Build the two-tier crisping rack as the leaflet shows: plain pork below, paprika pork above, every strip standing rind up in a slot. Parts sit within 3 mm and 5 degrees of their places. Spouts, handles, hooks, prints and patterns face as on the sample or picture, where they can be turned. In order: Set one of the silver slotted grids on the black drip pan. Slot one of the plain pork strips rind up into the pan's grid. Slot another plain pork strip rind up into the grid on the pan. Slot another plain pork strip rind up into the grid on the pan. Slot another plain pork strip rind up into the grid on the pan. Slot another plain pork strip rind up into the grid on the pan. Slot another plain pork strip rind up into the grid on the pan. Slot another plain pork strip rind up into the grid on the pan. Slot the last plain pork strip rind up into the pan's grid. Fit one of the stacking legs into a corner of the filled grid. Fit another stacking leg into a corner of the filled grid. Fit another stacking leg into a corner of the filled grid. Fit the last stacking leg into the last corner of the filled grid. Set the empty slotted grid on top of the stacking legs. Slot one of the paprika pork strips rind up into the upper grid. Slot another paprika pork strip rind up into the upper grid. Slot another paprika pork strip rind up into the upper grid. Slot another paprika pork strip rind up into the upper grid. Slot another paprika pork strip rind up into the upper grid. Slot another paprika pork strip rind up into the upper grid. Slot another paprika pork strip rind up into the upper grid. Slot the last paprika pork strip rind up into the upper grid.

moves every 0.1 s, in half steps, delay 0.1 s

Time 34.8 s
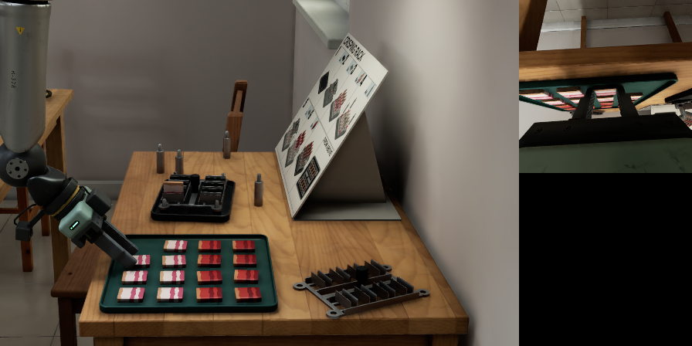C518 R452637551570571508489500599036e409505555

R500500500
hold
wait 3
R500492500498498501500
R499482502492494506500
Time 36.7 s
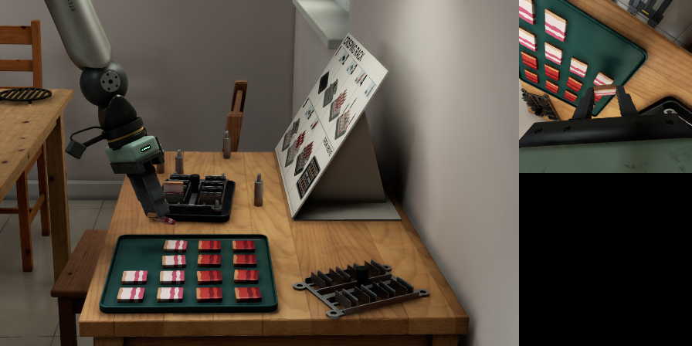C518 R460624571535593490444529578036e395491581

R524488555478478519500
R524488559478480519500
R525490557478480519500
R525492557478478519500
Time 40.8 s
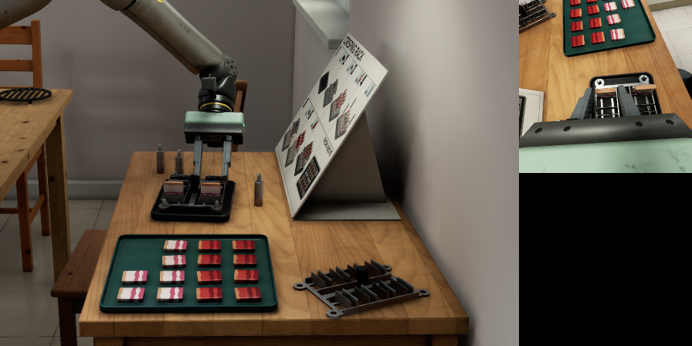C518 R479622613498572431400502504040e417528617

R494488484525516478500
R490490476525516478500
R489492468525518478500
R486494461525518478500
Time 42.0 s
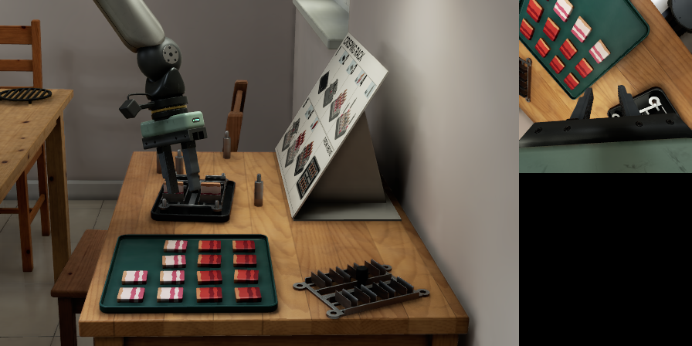C518 R468620584521595475423532556040e400495590

R476510426522522481500
R475512428523522479500
R477512429523522479500
R476512431523522479500
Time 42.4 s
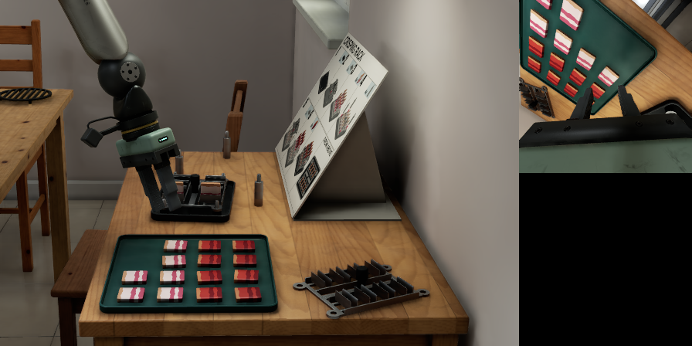C518 R463623567533593487440531573040e396491581

R478514433521522479500
R477514435521522477500
R480516438523522478500
R481516443523520478500
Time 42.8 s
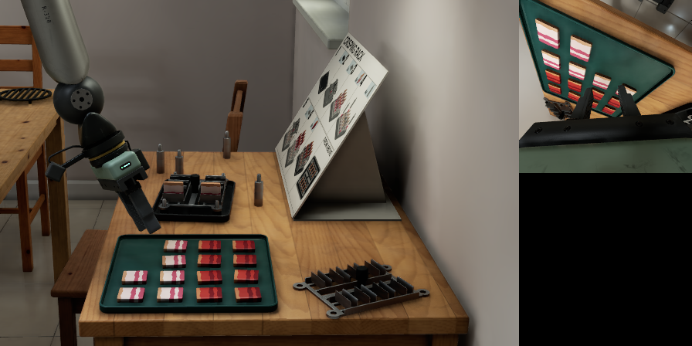C518 R457626552547588496459526587040e395491570

R483514449521520477500
R484514454523520478500
R486514461523518478500
R491514468523518478500
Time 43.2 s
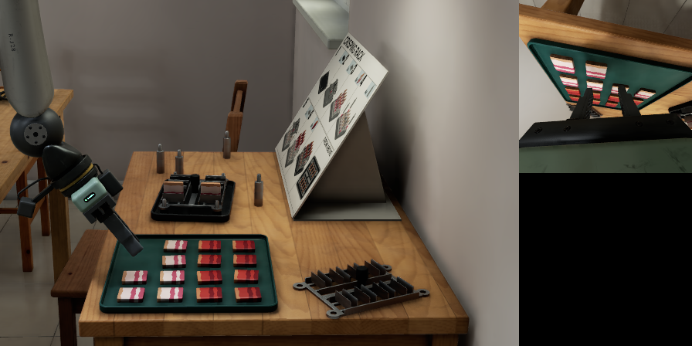C518 R454629541562579502477516596040e397495555

R493512479521516477500
R496510486519514478500
R498508493515512486500
R499506496511508491500
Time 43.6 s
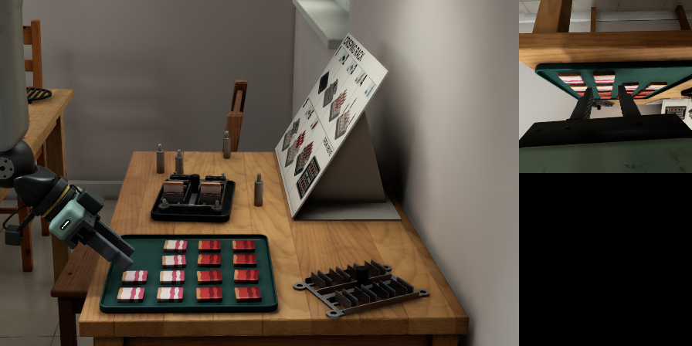C518 R452631537573568505489505599040e400502543

hold
hold
hold
hold
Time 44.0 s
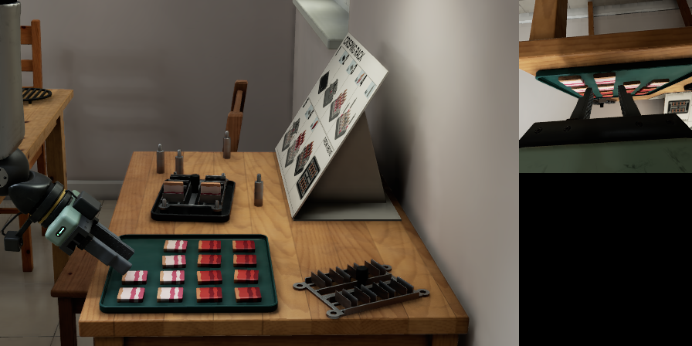C518 R452632537576564506493500600040e401504540

R500510500
R501520502
R502520501
R500516500
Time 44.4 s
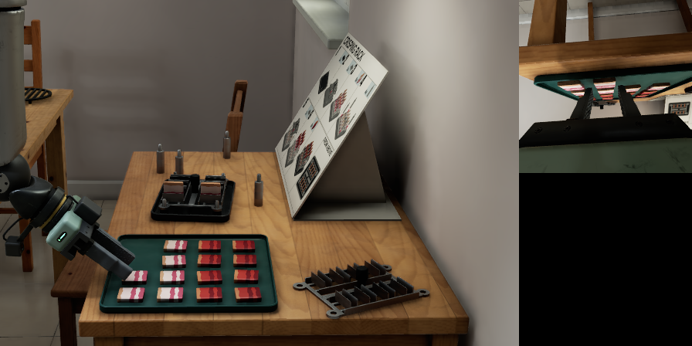C518 R453635537576564506493500600040e403506539

R498512499
R500508500
R500504500
hold
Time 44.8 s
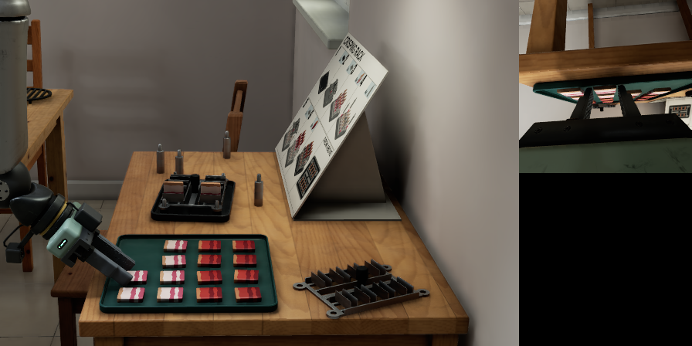C518 R452637537576565506493500600040e405509538

hold
R500500500501500498497
R500500500501500498496
hold
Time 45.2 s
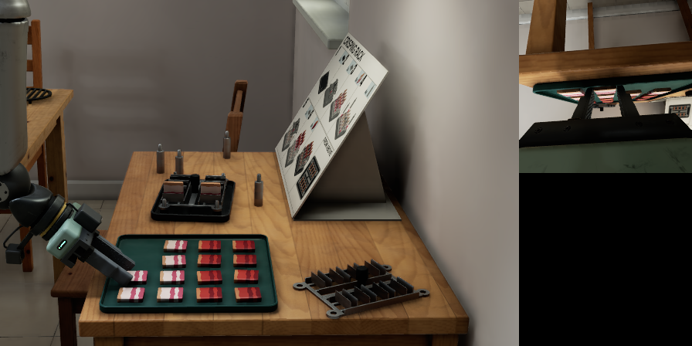C518 R452637537577564506493500600037e405509538

R500500500500500500497
hold
R500500500500500500496
R500500500500500500509
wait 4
R500492500501504502500
R499482502504508507500
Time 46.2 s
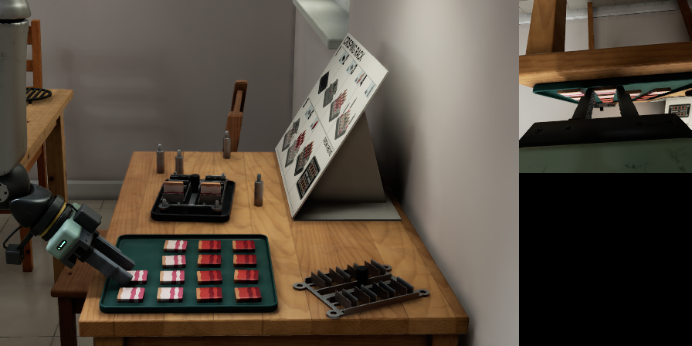C518 R452637537577564506493500600036e405509538

R500478506509514511500
R501478511514522515500
R503476520515526519500
R503474526515526519500
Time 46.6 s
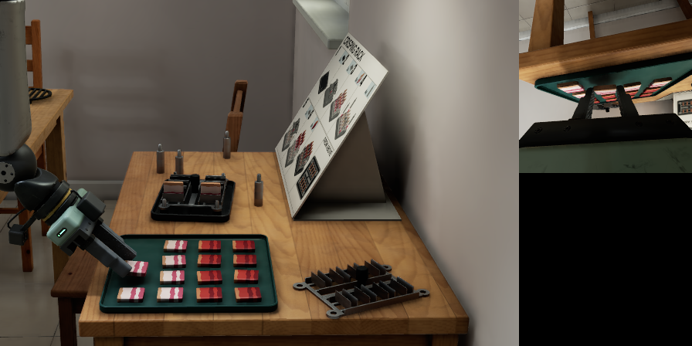C518 R453633538572569502504493600036e400502543

R503474534518526518500
R505474539518526518500
R506472545518526518500
R506472552520524518500
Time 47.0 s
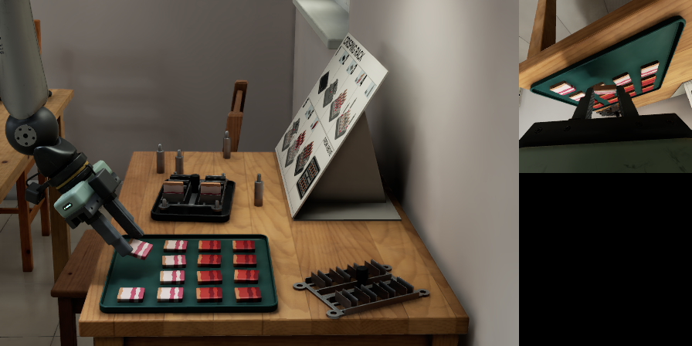C518 R453627545561579498526482595036e394493552

R505472556520524516500
R507474560520524516500
R508474565522524517500
R508474567522522517500
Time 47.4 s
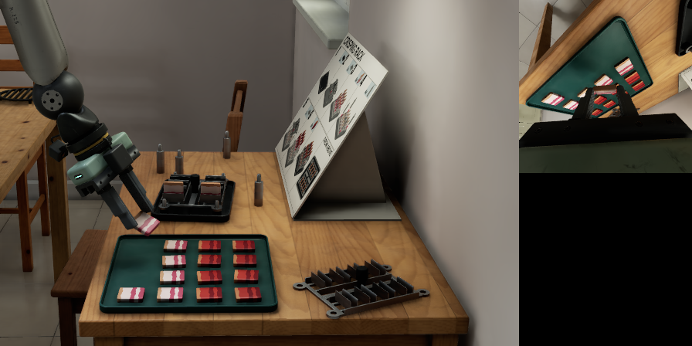C518 R455621558550586500547473584036e388488559

R507476569522522517500
R508478571524522517500
R508480573524520517500
R508482571524520517500
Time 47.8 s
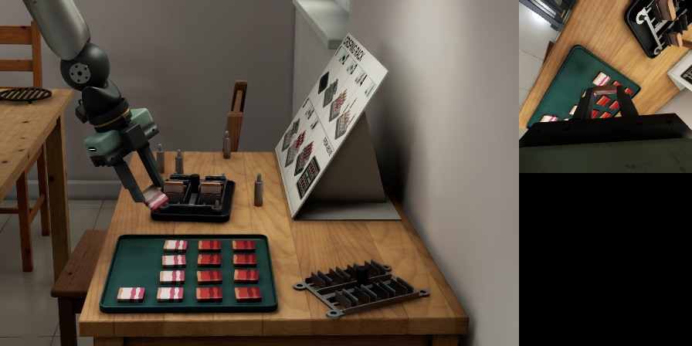C518 R456615573539592508564467569036e385485563

R508484573524520517500
R508488571526520518500
R507490569525518520500
R508492565524518519500
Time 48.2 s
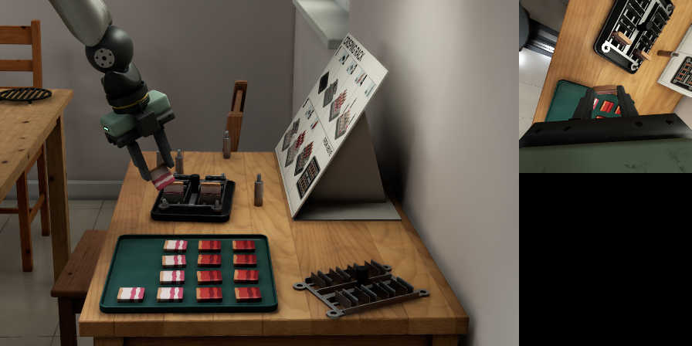C518 R458612589528594520579465551036e386486564

R506496564524518519500
R507500562525518520500e530520484
R506504558525518520500e533524478
R506508552524518519500e535526481
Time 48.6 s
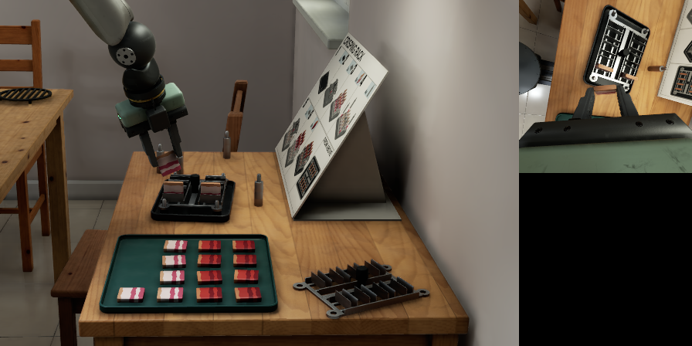C518 R460611604518592534590470533036e392490563

R505512547524518519500
R505516541523518521500
R504522537522518523500
R504528530523518521500
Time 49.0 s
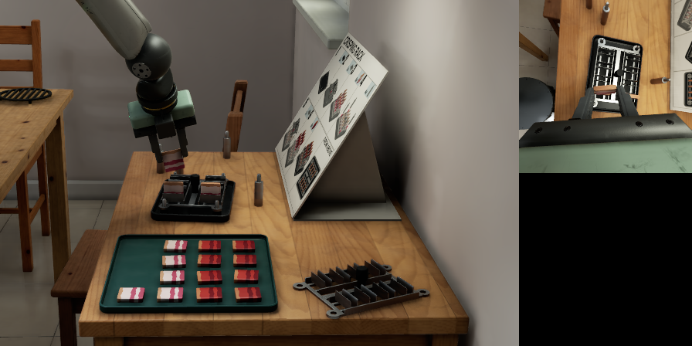C518 R461613614509587549597481515036e400496559

R503530520522518519500
R501528511518514518500
R500524506513510514500
R501518504510508509500
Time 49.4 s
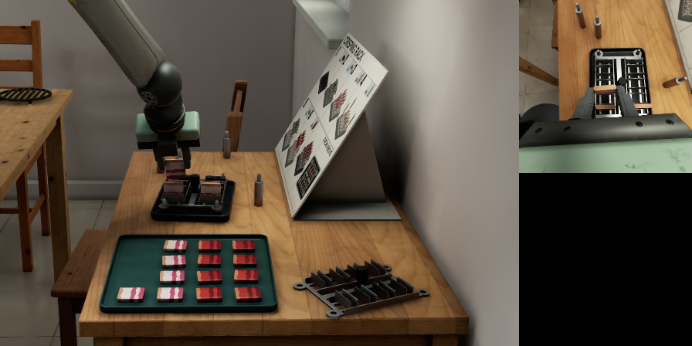C518 R462620619503579561600495501036e408505552

hold
R500502500
hold
R500502500499500502500
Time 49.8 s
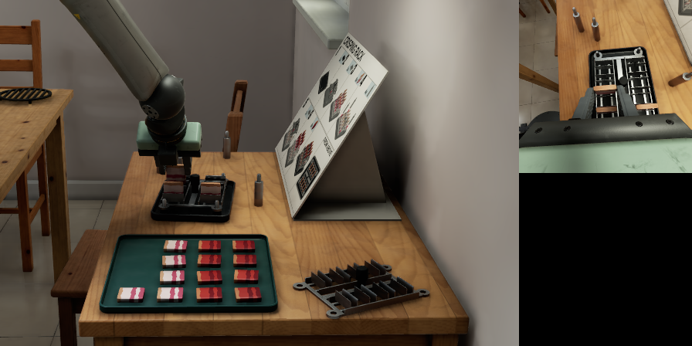C518 R462622620502577564600499497036e410509550

hold
hold
R500504500
R500510500
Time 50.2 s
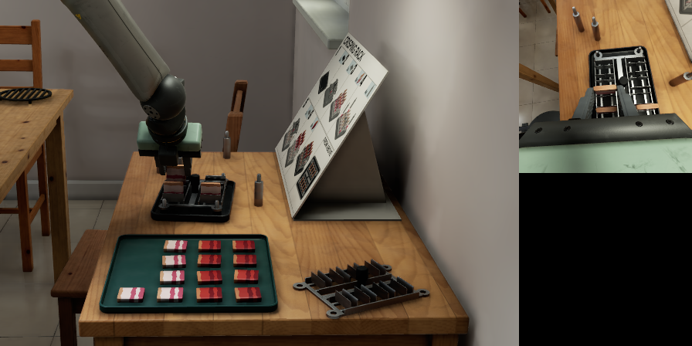C518 R462622620502577564600500497036e411509550

R499516502500502500500
R500520500
R500518500
R500514500500500500510
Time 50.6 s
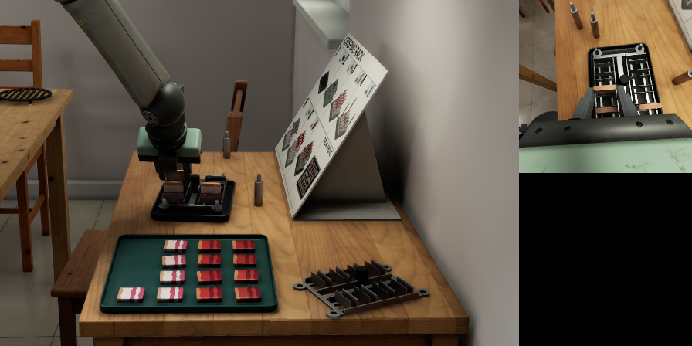C518 R462625620502577564600500496036e412511549

R500508500498500499504
hold
hold
hold
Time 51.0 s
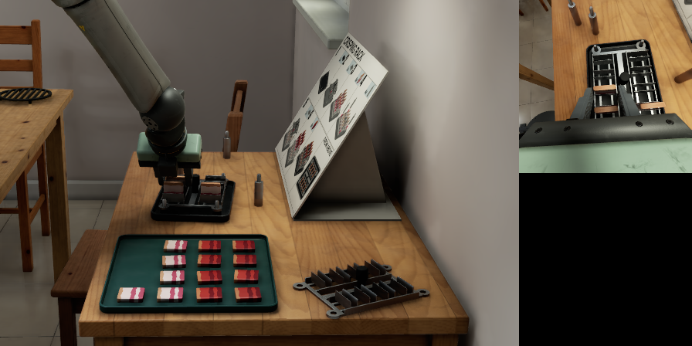C518 R462627620502577564600500496040e413512549

hold
R500480500
R500464500501498498500
R499466498495492490500
R500478494487486482500
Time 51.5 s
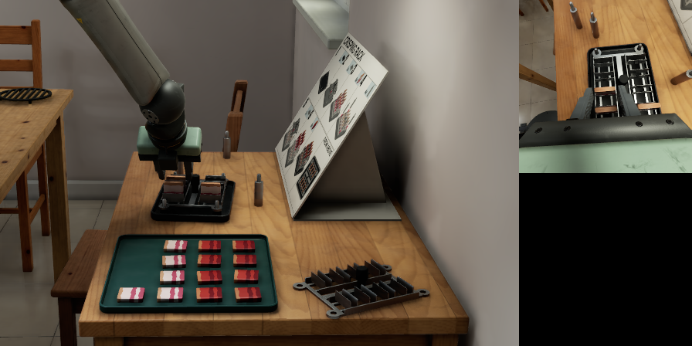C518 R462623620503577564600499497040e411509550

R500486492482484476500
R501490488481484474500
R502492480481482474500
R503494476480482475500
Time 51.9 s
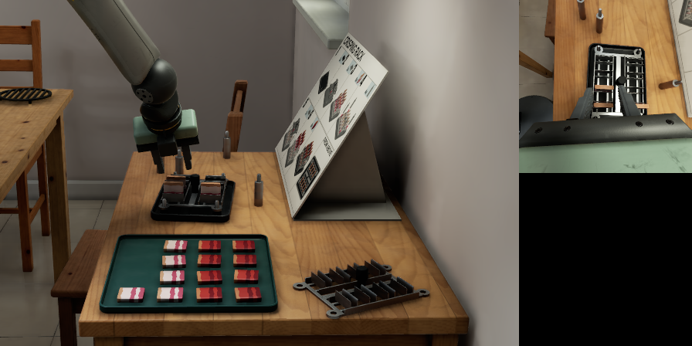C518 R462620618510583554598483509040e406502555

R504496472480482475500
R503498470480482475500
R502500465480484475500
R500502463479484477500
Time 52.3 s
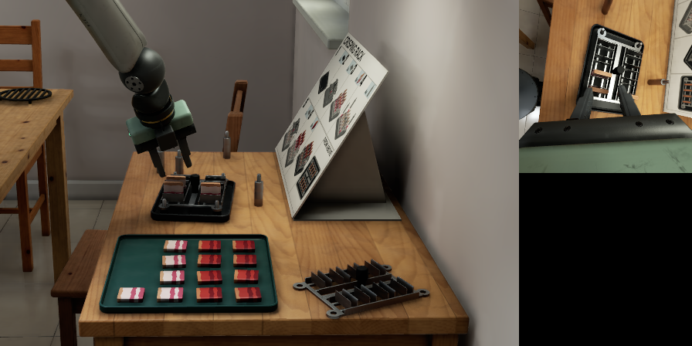C518 R462619612519588543591467527040e401497558

R502504459479482477500
R504506457478482477500
R503508455478482477500
R503508455477480479500
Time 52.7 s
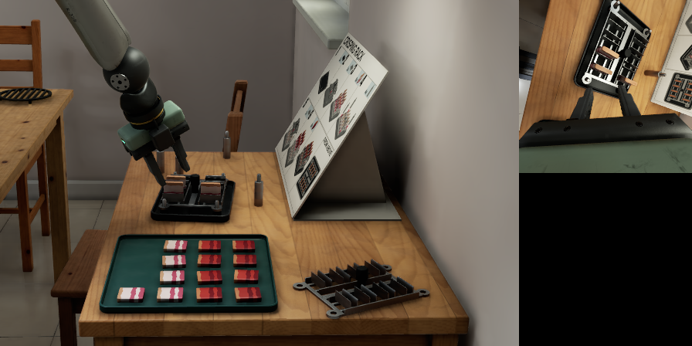C518 R463619603530590532579457544040e397494559

R503508453477480479500
R503510455477482479500
R503512453477482479500
R503512453476480481500
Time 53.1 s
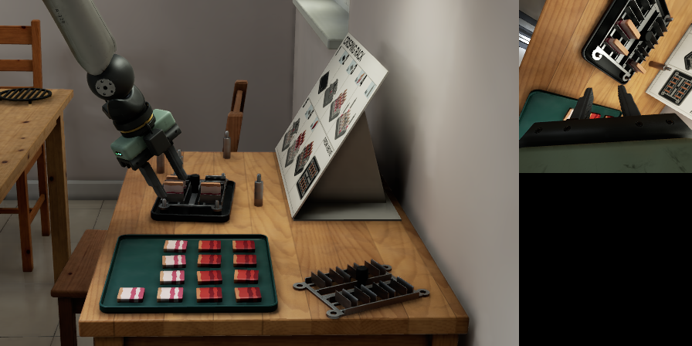C518 R463621594540589523565455561040e396492560

R503512455476482481500
R502512457476482481500
R502514459476480483500
R503514459476480483500
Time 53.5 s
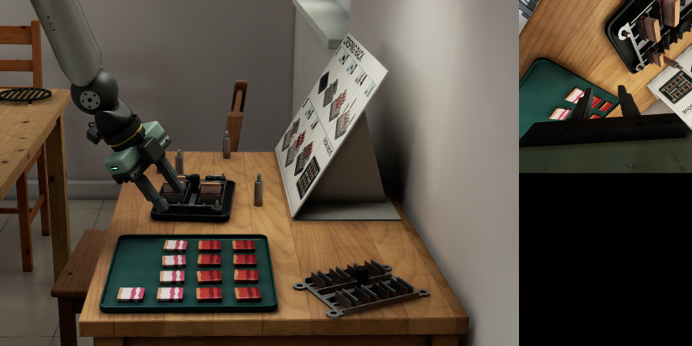C518 R464624583552584513546459579040e397493562

R502514463475482480500
R502514465474482482500
R503514470474480482500
R502514471476480483500e526520518
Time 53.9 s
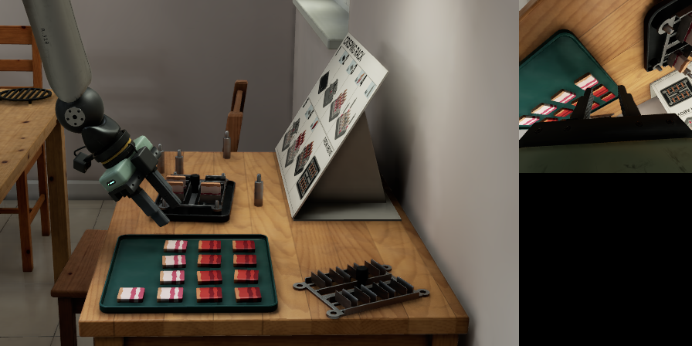C518 R464627574562578506528471592040e400495564

R503514476476482483500e527522520
R501514484473482484500e528524517
R500512487475482485500e527524514
R500510492479484488500
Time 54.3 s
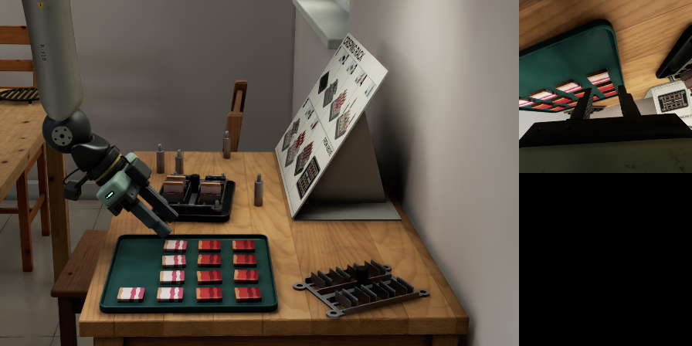C518 R465630569570571502512485598040e406500567

R502506494484488491500
R501504498490492493500
hold
hold
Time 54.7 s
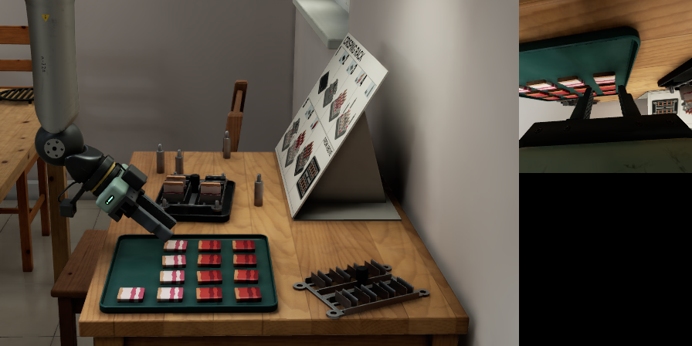C518 R465632568576565500501499600040e410504570

hold
R500510500
R500520500
R502520501
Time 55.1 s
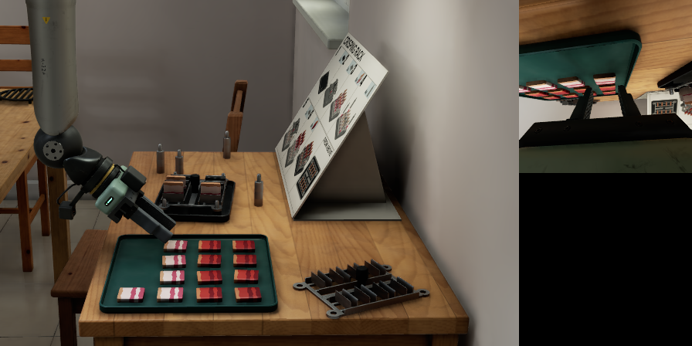C518 R465632568577564500500500600040e411505570

R500516500
R500512500
R500508500
R500504500
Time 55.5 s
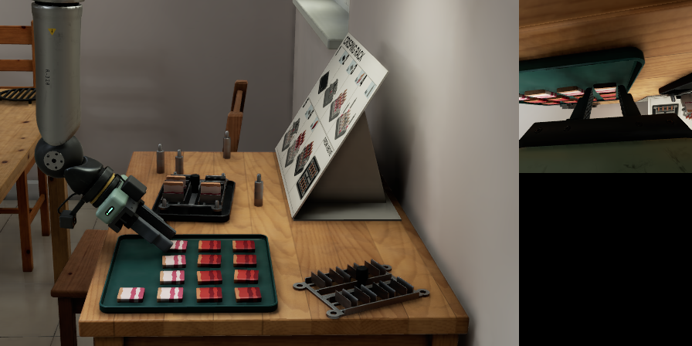C518 R465636568577564500500500600040e415508570

hold
R500500500500498500497
R500500500500498500496
hold
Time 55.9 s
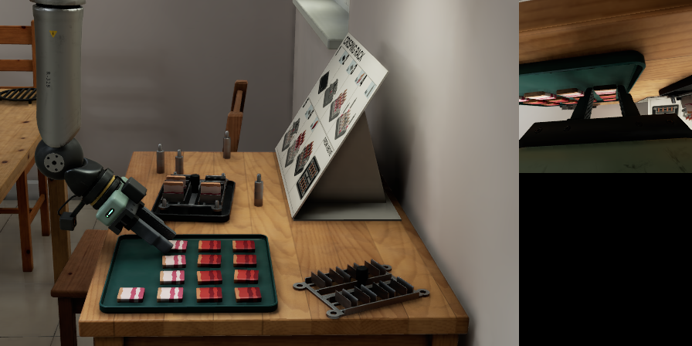C518 R465637568577564501499500600037e415509569

R500500500500502500497
hold
R500500500500500500496
R500500500500498500509
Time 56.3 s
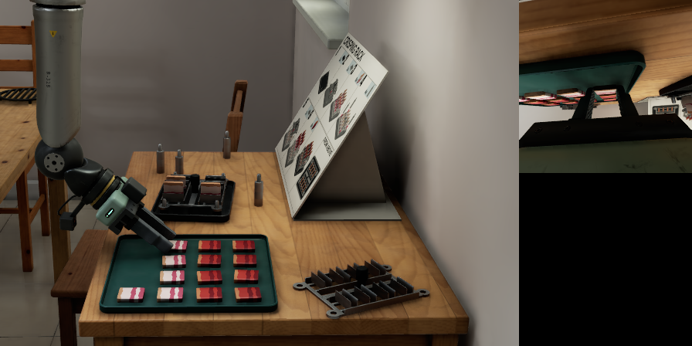C518 R465637568577564500500500600036e415509569

hold
hold
hold
hold
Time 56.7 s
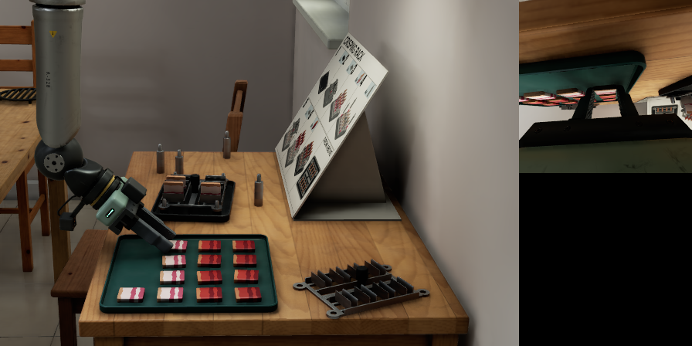C518 R465637568577564501499500600036e415509569

R500490500503504503500
R500482500507508506500
R501478504513514512500
R504476509518520516500
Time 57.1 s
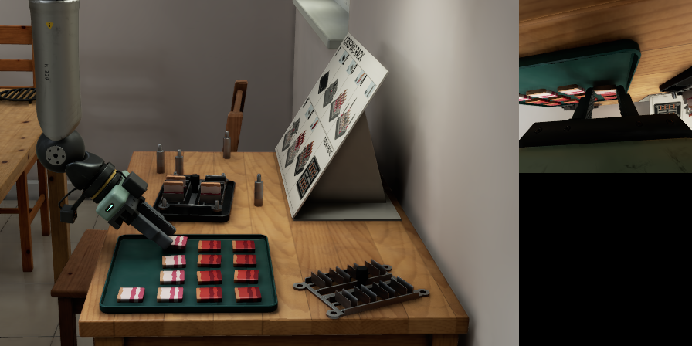C518 R465635568574567500504496600036e413506569

R504474514522522519500
R505472520524522519500
R505470524524524519500
R509470528522524519500
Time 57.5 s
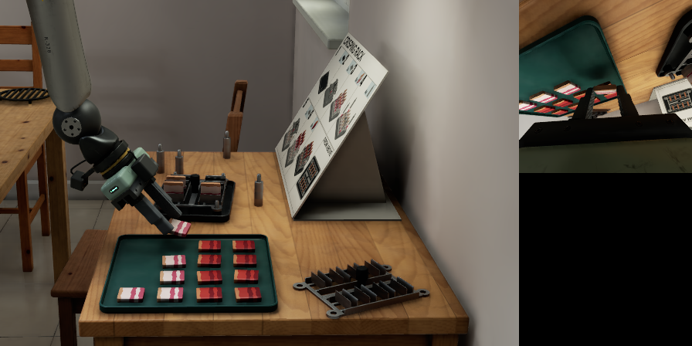C518 R466628571564577500522481596036e404498569

R509472532524522519500
R510472536524522519500
R510470538524522519500
R511472543524520517500
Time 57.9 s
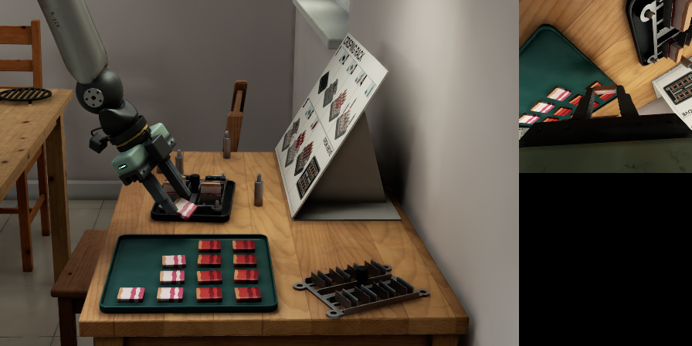C518 R468622579552585504542469585036e397492570

R512474543526522518500
R514474546526522518500
R513476548526520518500
R511480547525520520500
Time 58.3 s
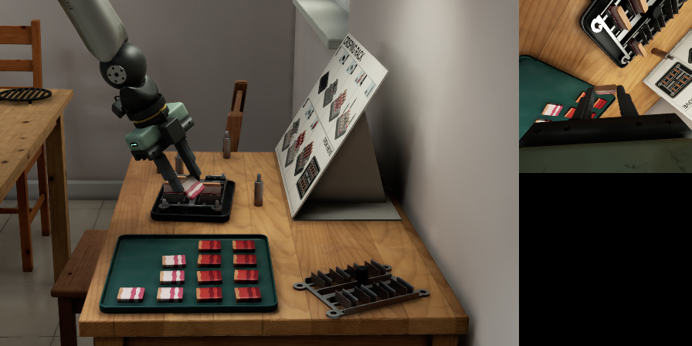C518 R471616589542590514560461570036e394490570

R513482548525520520500
R513484548525518520500
R514486546525518520500
R514490546525520520500
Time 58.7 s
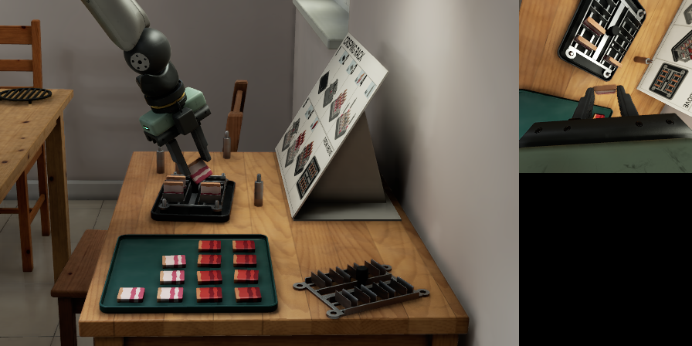C518 R473612598532592524574460554036e396491570

R512494545523520521500
R511496543522518523500
R509502540524518524500
R510506536524518524500
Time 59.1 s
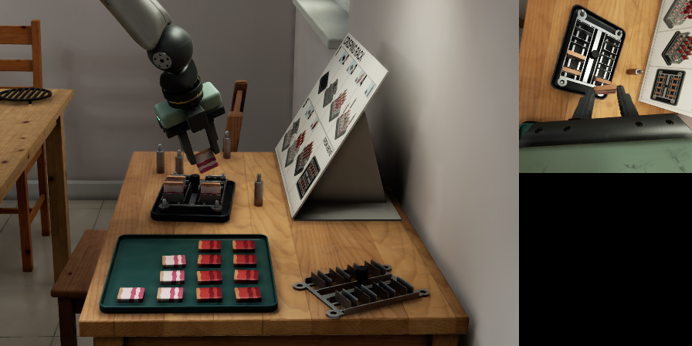C518 R476611609520590539589467532036e401495571

R509512532522518523500
R508516529522518523500
R507522525522518525500
R507528521520518525500
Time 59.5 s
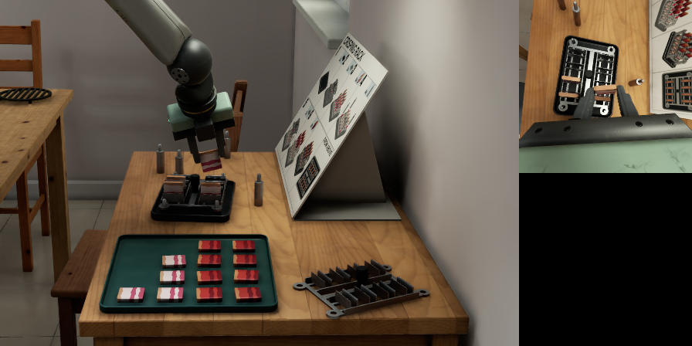C518 R478613616511586551596478516036e408501569

R504530514518518524500
R502530509517516522500
R501526504512512516500
R501518502507508510500
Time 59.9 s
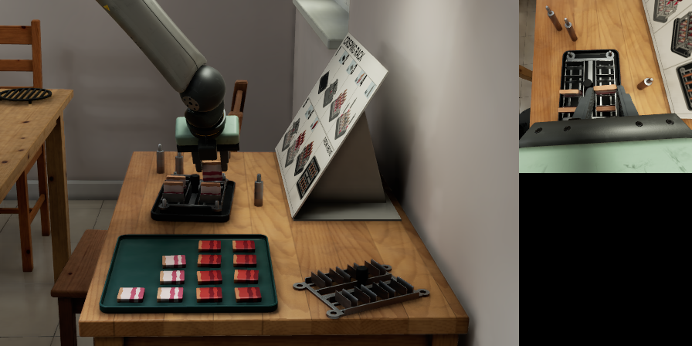C518 R479620619503578562600497500036e415510566

R500510500
R500504500502502501500
hold
hold
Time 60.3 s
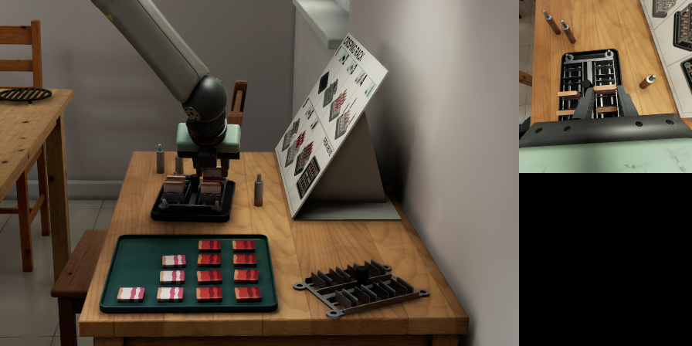C518 R479622619502576565600500497036e417513564

R500504500
R500510500
R500516500
R500518500
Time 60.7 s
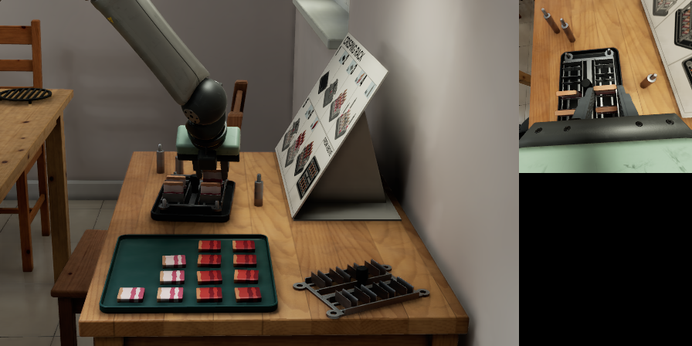C518 R479624619502576565600500497036e418513564

R500518500
R500516500499500502510
R500508500499500502504
R500502500
